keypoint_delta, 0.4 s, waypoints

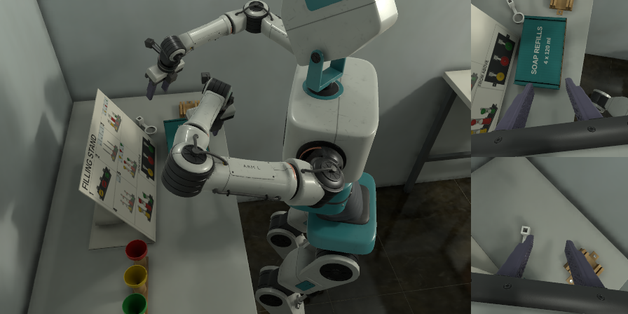R -284 903 1223, -35 88 32, 68 0 73, 60. L -95 848 930, -20 90 39, 89 0 45, 60. Base. Camera 1041, 0 71 70, 100 0 0

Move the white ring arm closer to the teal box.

R507492502502500500502500500 L500500500 B500500500
